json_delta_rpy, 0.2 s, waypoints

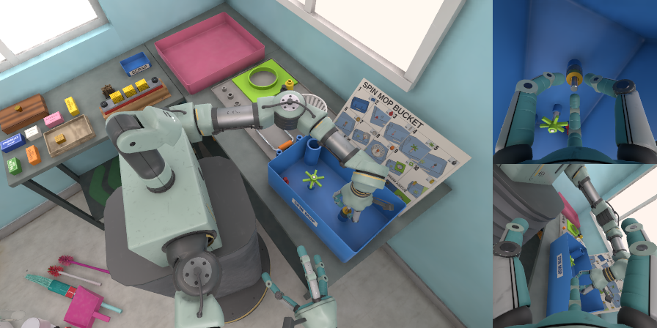R 263 -252 291, -1 100 -7, 93 4 38, 142, tips 0 -82 147, 71 41 147, -71 41 147. L 530 -117 99, 1 -1 -100, -33 -94 0, 35, tips 0 25 147, 22 -13 147, -22 -13 146. Base. Camera 161 -353 984, 10 50 -86, 95 -31 -8

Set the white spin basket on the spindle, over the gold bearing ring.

{"right": {"position": {"x": -0.3, "y": -0.1, "z": 0.1}, "rotation": {"roll": -0.1, "pitch": 0.0, "yaw": 0.0}}, "left": {"position": {"x": 3.4, "y": 23.6, "z": 49.7}, "rotation": {"roll": -3.0, "pitch": -5.1, "yaw": 0.1}, "grip": 0.29, "thumb": {"thumb_x": 0.0, "thumb_y": 3.5, "thumb_z": -0.1}, "index": {"index_x": 2.8, "index_y": -1.6, "index_z": 0.0}, "middle": {"middle_x": -3.0, "middle_y": -1.3, "middle_z": 0.0}}, "base": {"forward": 0.0, "left": -0.1, "turn_left": 0.0}}
